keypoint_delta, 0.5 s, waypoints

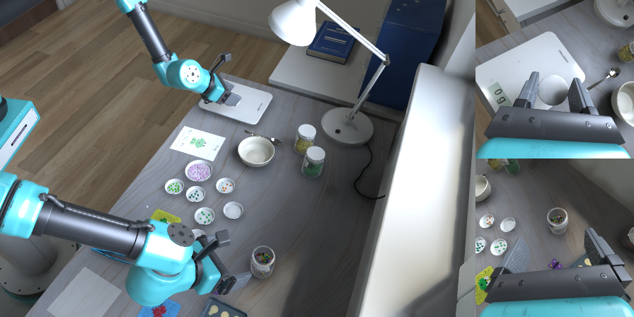R -10 747 339, 69 59 42, 55 -6 -83, 94. L -11 789 928, 71 64 29, 38 -1 -92, 52. Camera 1615, 1 77 64, 100 -1 0

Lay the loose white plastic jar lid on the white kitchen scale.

R523532510513490501499502492 L495542538495500520492500504
